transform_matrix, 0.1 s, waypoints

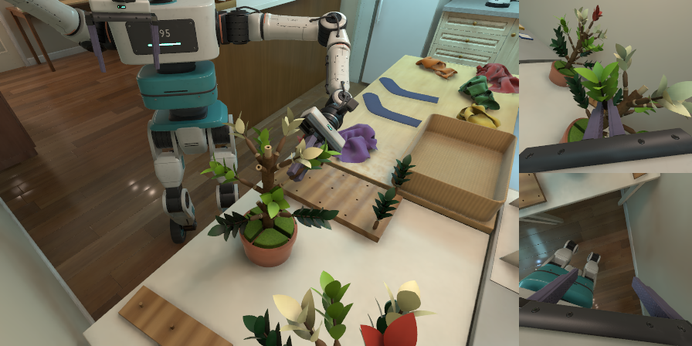R 285 -75 428, -9 -17 -98, 36 -92 12, 128. L 619 332 270, 75 -60 -27, -27 -65 71, 11. Base. Camera 1103 203 694, -76 7 -65, 11 99 -2
right matrix: 0.928 0.361 -0.091 0.285 0.343 -0.924 -0.167 -0.075 -0.145 0.124 -0.982 0.428; gripper: 0.128
left matrix: 0.601 -0.272 0.752 0.619 0.461 -0.651 -0.603 0.332 0.653 0.709 -0.266 0.270; gripper: 0.011
base: 0.000 0.000 0.000

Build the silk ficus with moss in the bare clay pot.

right matrix: 0.930 0.357 -0.086 0.286 0.341 -0.927 -0.158 -0.076 -0.136 0.117 -0.984 0.428
left matrix: 0.601 -0.273 0.751 0.619 0.460 -0.650 -0.604 0.323 0.654 0.709 -0.265 0.262; gripper: 0.000
